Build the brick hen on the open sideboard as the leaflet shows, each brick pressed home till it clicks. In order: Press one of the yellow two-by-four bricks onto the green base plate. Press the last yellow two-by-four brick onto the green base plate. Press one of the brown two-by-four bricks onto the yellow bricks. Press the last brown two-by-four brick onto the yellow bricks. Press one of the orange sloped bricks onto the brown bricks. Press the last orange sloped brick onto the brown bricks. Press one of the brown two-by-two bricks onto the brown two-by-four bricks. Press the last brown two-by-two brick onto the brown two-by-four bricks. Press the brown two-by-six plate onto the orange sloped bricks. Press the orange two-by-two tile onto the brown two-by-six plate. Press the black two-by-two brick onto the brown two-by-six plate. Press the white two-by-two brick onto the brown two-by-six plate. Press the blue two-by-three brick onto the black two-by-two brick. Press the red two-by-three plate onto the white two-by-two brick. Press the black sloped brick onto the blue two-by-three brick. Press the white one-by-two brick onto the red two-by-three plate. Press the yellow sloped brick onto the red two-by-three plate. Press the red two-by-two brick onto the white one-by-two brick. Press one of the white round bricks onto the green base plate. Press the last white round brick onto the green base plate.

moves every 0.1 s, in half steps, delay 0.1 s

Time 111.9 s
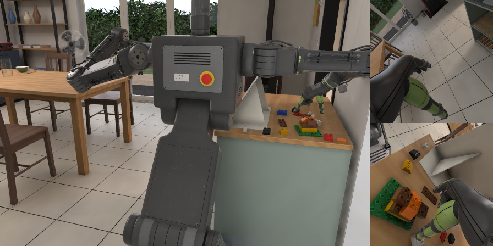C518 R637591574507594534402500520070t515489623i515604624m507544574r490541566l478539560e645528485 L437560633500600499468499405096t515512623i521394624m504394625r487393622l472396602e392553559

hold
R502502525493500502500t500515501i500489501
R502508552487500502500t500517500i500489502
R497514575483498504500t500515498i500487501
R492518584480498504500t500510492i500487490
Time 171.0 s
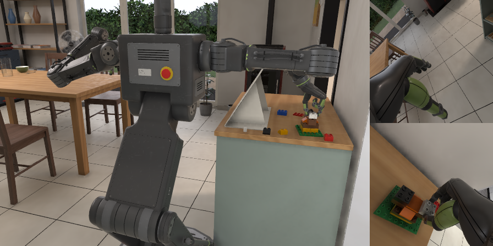C518 R636590560499600500599501483015t515526624i515566625m507545563r490543556l478542550e607528489 L408560658500600499466499406096t515512623i521394624m504394625r487393622l472396602e361552585

R500504500
R500506500
R500506500
hold
R500506500
hold
Rt502527491i505474490l500500501
R498512499t504537484i507464483r500500501
R498518499t504539483i507463482
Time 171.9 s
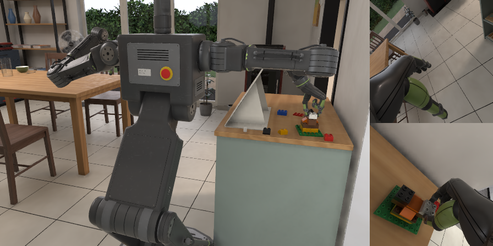C518 R636590560500600500599500483014t515526624i515566625m507545563r490543556l478542551e607528489 L407560658500600499466499406096t515512623i521394624m504394625r487393622l472396602e361552585

R498520499i506462481
R497520497r500500499
R497524497
R497526497
R498526496
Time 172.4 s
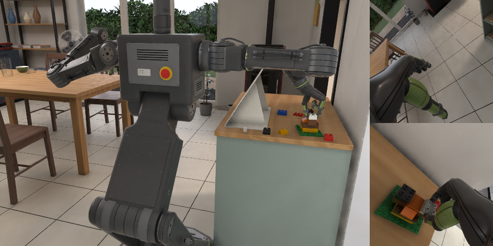C518 R636591561501600501599500483013t515528624i515567625m507545563r490543556l478542551e607528489 L407560657500600499466499406096t515512623i521394624m504394625r487393622l472396602e361552585

R498528496497500503500
hold
hold
R504498501t502519494i503478494
R506494500t500499500i500499500
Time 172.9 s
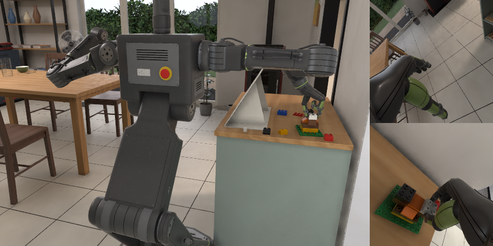C518 R636591561501600501599499483013t515528624i515568625m507545563r490543556l478542551e607528489 L407560657500600499466499406096t515512623i521394624m504394625r487393622l472396602e361552585

Rt500498500i500502500
R498496499t500497500i500504500
Rt500491500i500511500m500499503r500499502l500500501
R498492499t501487500i501513500m500500506r500496503l501497503
R500482500t501491500i501507500m500498507r500499505l501498503
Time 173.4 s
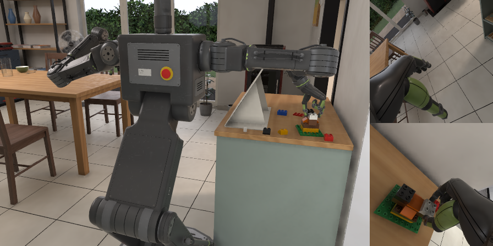C518 R636590560500600500599500483024t514521624i514575626m507544565r490543557l477542552e607528489 L407560658500600499466499406096t515512623i521394624m504394625r487393622l472396602e361552585

R502472504500498500500i500501500m499500506r500499504l501498505
R499470523503490500500m499500505r500502505l501499504
R497472544506480500500r500499505l501499504
R494480563508470499500m500500502r500499504
R493488570510466501500m500500501l500500502
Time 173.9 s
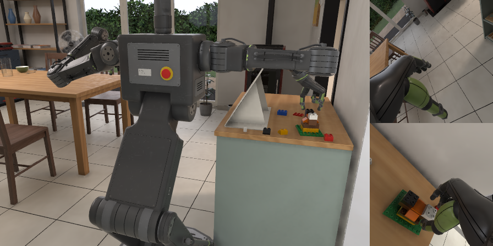C518 R636584567500600503600500494032t515514624i515579626m506544573r490541564l479539558e607527490 L407560658500600499466499406096t515512623i521394624m504394625r487393622l472396602e361552585

R493492573510464501500m500500501
R495494574510464503500r500500501
R495494574510464503500
R495496574512464502500
R495498571510464503500
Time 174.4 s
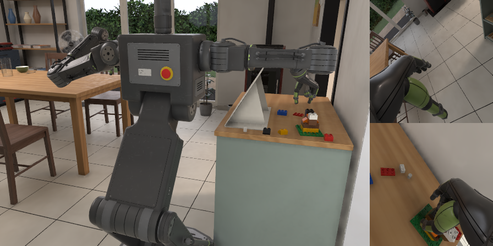C518 R634582588495599511596502528032t515514624i515579626m506544574r490540566l478539560e610527498 L408560658500600499466499406096t515512623i521394624m504394625r487393622l472396602e361552585

R495500571510464503500
R495502574512464505500
R495504574510464506500
R496510573509464505500e507496548
R496516570509464505500e507498553
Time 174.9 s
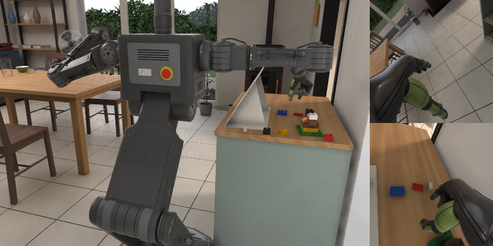C518 R632583608486598516581502559032t515514624i515579626m506544574r490540566l478539560e612527508 L408560658500600499466499406096t515512623i521394624m504394625r487393622l472396602e361552585

R496524567508464506500e506502555
R494532566506464508500
R496534564508464509500
R497538560508464506500
R497540550506468505500
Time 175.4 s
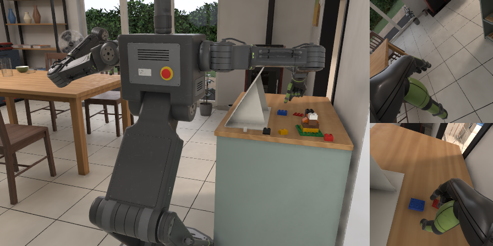C518 R631592627473595515556503583032t515514624i515579626m506544574r490540566l478539560e613528525 L408560658500600499466499406096t515512623i521394624m504394625r487393622l472396602e361552585

R497536537505472507500
R497522519505482504500
hold
hold
hold
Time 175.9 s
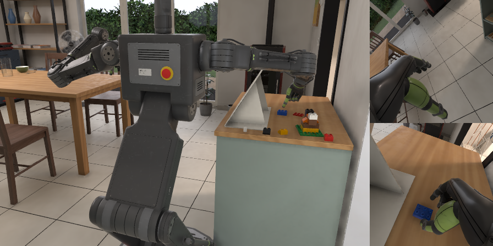C518 R630598634467594513541502591032t515514624i515579626m506544574r490540566l478539560e611535536 L408560658500600499466499406096t515512623i521394624m504394625r487393622l472396602e361552585

hold
hold
R497522500501502498500
R497544500
R497548497501500498500
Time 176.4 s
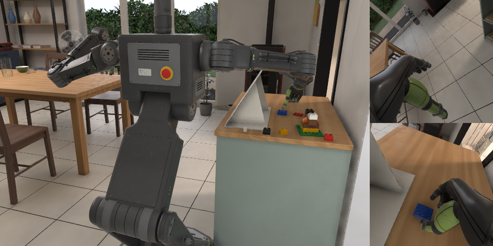C518 R630602634468594514542501591032t515514624i515579626m506544574r490540566l478539560e611536536 L408560658500600499466499406096t515512623i521394624m504394625r487393622l472396602e361552585

R498536499
R500520497
hold
hold
R498498499
Rt500506501i501494500
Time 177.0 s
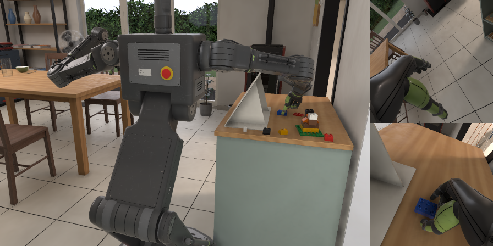C518 R630609634469594514542500591032t515514624i515579626m506544574r490540566l478539560e610540538 L408560658500600499466499406096t515512623i521394624m504394625r487393622l472396602e361552585

Rt500512501i501488500
Ri500487500
Rt500512500i500487500
Rt500505499i500494499
Rt500508498i501492498m500500499r500500499l500500499
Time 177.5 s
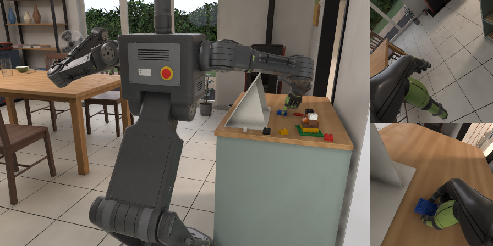C518 R630609634469594514542500591016t515525625i515568626m506544574r490540566l478539560e610540538 L408560658500600499466499406096t515512623i521394624m504394625r487393622l472396602e361552585

Rt501516495i502484495m500500497r500500497l501500497
Rt502523493i503478493
Rt502522493i503479492m500500497r500500497
Rt502523493i504477492m500500497r500500497l501501497
Rm500500497
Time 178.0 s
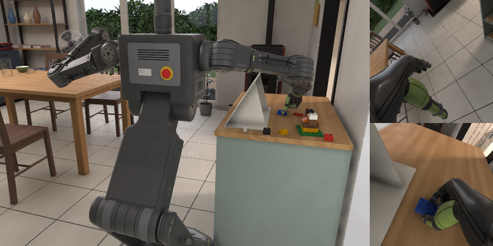C518 R630609634469594514542500591014t515526624i515566625m506544571r490540563l479539557e610540538 L408560658500600499466499406096t515512623i521394624m504394625r487393622l472396602e361552585

Rm500500497r500500497
Rm500500497r500500497l500500498
R500492497500502500500
R501472493500506500500m500500497r500501497l500500498
R503452484500510500500e511460475
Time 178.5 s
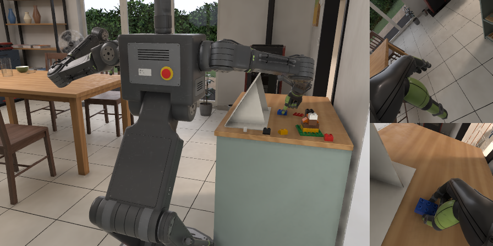C518 R630608634469594514543501590014t515526624i515566625m506544567r490540559l479540553e610540537 L408560658500600499466499406096t515512623i521394624m504394625r487393622l472396602e361552585

R506450465500522500500m500500497l500501499e515454455
R506458450500532500500
R506468440500536500500m500501498r499501499l500501499
R506472440500538500500
R508478438500538500500
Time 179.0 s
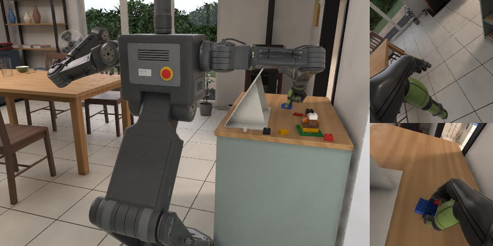C518 R632597623474594522564500577014t515526624i515566625m506544563r490541557l479541552e613530524 L408560658500600499466499406096t515512623i521394624m504394625r487393622l472396602e361553585

R508476438500538500500r500502499l500501499
R508476438500540500500
R508476441500540500500
R508476441500538500500
R508476441499538502500
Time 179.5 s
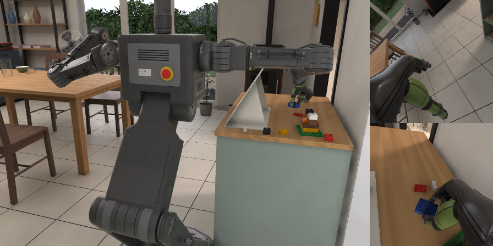C518 R634591607484594530587499549015t515526624i515566625m506545563r490543556l478542550e612528507 L408560658500600499466499406096t515512623i521394624m504394625r487393622l472396602e361552585

R506476440499538502500
R506476440500538500500
R508478441500536500500
R508478441500536500500
R506478440499538502500
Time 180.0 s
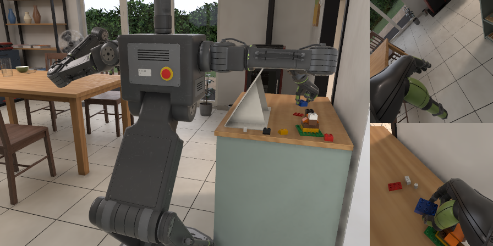C518 R637584591495594534599500515015t515526624i515566625m506545563r490543556l478542550e609527495 L408560658500600499466499406096t515512623i521394624m504394625r487393622l472396602e361552585

R505480441499538502500
R507488448498536499500
R505498457498530499500
R503502474500518500500
hold
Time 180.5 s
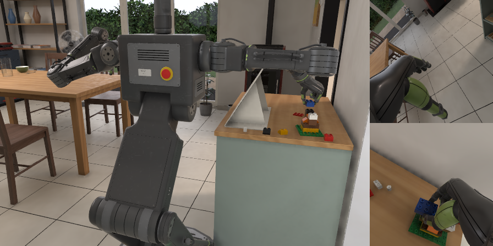C518 R639581577506594534599499483015t515526624i515566625m506545563r490543556l478542550e607527488 L407560658500600499466499406096t515512623i521394624m504394625r487393622l472396602e361552585

hold
R499500502499500502500
hold
hold
R501504498
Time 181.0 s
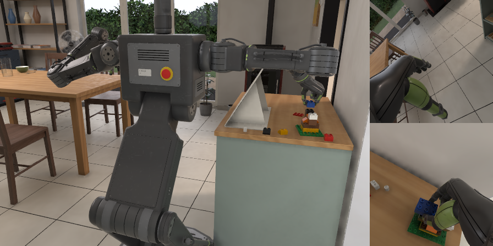C518 R639582576506594534598500482015t515526624i515566625m506545563r490543556l478542550e607527488 L408560658500600499466499406096t515512623i521394624m504394625r487393622l472396602e361552585

R503510500
R503512500498500499500
R500510500
hold
hold
